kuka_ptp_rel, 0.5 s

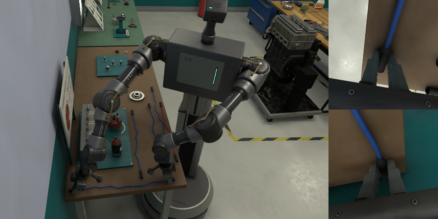R joints 74 18 -140 42 -43 2 -166, 644 -443 17, 19 -36 -92, 89 46 0, 16. L joints 71 -19 -125 58 -69 3 -70, 421 -18 16, -10 20 -97, -88 -47 0, 16. Torso joints 892. Base. Camera 1280 116 1251, -74 -17 -66, -30 95 8

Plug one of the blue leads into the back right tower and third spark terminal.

R: PTP_REL {A1 11.79, A2 9.54, A3 7.08, A4 21.31, A5 -3.37, A6 -1.89, A7 7.11}
R: GRIP(0.5)
L: PTP_REL {A1 9.23, A2 12.43, A3 8.06, A4 25.98, A5 2.49, A6 -9.34, A7 5.48}
L: GRIP(0.3)
